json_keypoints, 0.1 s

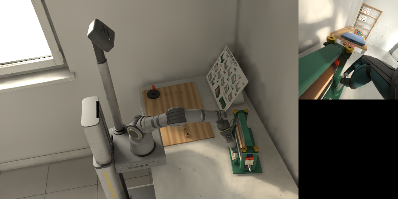R 563 -125 874, 38 -5 -92, -17 -99 -2, 4, tips 13 25 104, 13 46 106, 6 38 53. Base. Camera 104 -1138 2283, 2 74 -67, 98 -13 -12
{"arm": {"points": [517.2, -119.3, 984.6, 565.3, -113.6, 874.1, 561.2, -137.3, 873.8], "thumb": [12.8, 25.4, 104.5], "index": [13.5, 46.3, 106.0], "middle": [5.7, 37.8, 52.9]}, "base": [0.0, 0.0, 0.000]}

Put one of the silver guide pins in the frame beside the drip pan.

{"arm": {"points": [516.7, -120.0, 977.8, 564.4, -116.2, 867.3, 561.0, -135.9, 867.0], "thumb": [14.3, 37.1, 101.3], "index": [15.4, 33.6, 100.9], "middle": [5.7, 37.8, 52.8]}, "base": [0.1, 0.1, 0.000]}
